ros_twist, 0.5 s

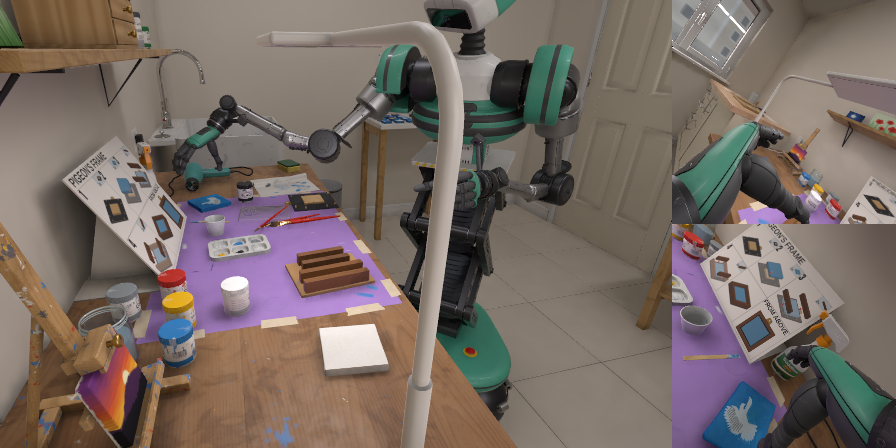R 426 -696 874, 11 -9 -99, 97 -23 13, 96, tips 15 -19 119, 21 113 120, 4 114 121, -13 115 117, -28 111 97. L 475 43 962, 65 -75 -12, -74 -58 -35, 96, tips 15 12 123, 21 -106 124, 4 -106 125, -13 -107 122, -28 -104 102. Base. Camera 1245 266 1223, -79 -46 -41, -50 86 1

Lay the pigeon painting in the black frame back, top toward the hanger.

right_twist: {linear: {x: -0.019, y: 0.006, z: -0.012}, angular: {x: 0.13, y: 0.08, z: -0.11}}
right_gripper: {position: 0.096}
right_thumb: {thumb_x: 0.000, thumb_y: 0.000, thumb_z: 0.000}
right_index: {index_x: 0.000, index_y: 0.000, index_z: 0.000}
right_middle: {middle_x: 0.000, middle_y: 0.000, middle_z: 0.000}
right_ring: {ring_x: 0.000, ring_y: 0.000, ring_z: 0.000}
right_little: {little_x: 0.000, little_y: 0.000, little_z: 0.000}
left_twist: {linear: {x: 0.000, y: 0.000, z: 0.000}, angular: {x: 0.00, y: 0.00, z: 0.00}}
left_gripper: {position: 0.096}
left_thumb: {thumb_x: 0.000, thumb_y: 0.000, thumb_z: 0.000}
left_index: {index_x: 0.000, index_y: 0.000, index_z: 0.000}
left_middle: {middle_x: 0.000, middle_y: 0.000, middle_z: 0.000}
left_ring: {ring_x: 0.000, ring_y: 0.000, ring_z: 0.000}
left_little: {little_x: 0.000, little_y: 0.000, little_z: 0.000}
cmd_vel: {linear: {x: 0.000, y: 0.000}, angular: {z: 0.000}}
